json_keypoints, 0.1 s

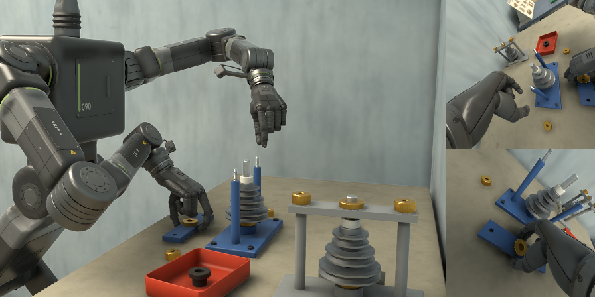R 320 3 818, 3 0 -100, 100 -2 3, 49, tips 15 14 124, 24 79 126, 6 79 126, -10 40 66, -22 39 59. L 460 123 1004, 2 -3 -100, -50 87 -4, 18, tips 15 -23 124, 15 -70 125, 6 -43 74, -10 -40 66, -21 -39 59. Base. Camera 781 -1010 1168, -34 93 -15, 94 35 -1
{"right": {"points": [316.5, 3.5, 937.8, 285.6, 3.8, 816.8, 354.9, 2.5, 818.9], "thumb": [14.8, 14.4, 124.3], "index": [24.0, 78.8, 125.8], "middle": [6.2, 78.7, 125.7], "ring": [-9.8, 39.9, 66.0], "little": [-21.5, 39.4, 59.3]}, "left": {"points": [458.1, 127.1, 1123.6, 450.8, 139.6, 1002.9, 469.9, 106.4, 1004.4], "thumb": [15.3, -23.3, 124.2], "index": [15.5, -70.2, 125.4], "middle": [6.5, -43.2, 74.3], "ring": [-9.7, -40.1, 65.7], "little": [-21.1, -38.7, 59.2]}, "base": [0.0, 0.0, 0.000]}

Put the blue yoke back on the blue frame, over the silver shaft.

{"right": {"points": [316.8, 3.1, 936.9, 297.9, 3.5, 816.2, 343.2, 2.6, 817.7], "thumb": [14.7, 23.3, 124.3], "index": [24.0, 70.9, 125.3], "middle": [6.2, 70.4, 125.2], "ring": [-9.8, 39.9, 66.2], "little": [-21.2, 39.5, 59.0]}, "left": {"points": [459.9, 175.2, 1122.6, 451.3, 190.6, 1002.4, 470.3, 157.4, 1002.9], "thumb": [15.2, -23.5, 124.2], "index": [15.4, -69.9, 125.3], "middle": [6.7, -43.1, 73.7], "ring": [-9.7, -40.0, 65.5], "little": [-20.9, -38.8, 59.3]}}
